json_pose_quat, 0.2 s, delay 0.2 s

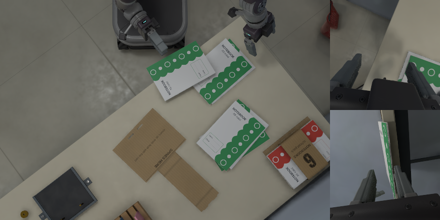R 444 66 13, 80 59 -1, 0 -1 -100, 38. L 435 409 70, 28 33 -90, 76 -65 0, 94. Base. Camera 812 63 1362, -11 0 -99, 2 100 0
{"right": {"position": [0.444, 0.066, 0.013], "rotation": [0.628, -0.634, 0.318, -0.319], "gripper": 0.038}, "left": {"position": [0.435, 0.409, 0.070], "rotation": [0.095, -0.885, -0.409, -0.202], "gripper": 0.094}, "base": [0.000, 0.000, 0.000]}

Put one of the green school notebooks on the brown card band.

{"right": {"position": [0.447, 0.067, 0.012], "rotation": [0.628, -0.635, 0.318, -0.319]}, "left": {"position": [0.435, 0.408, 0.071], "rotation": [0.098, -0.885, -0.409, -0.202]}}
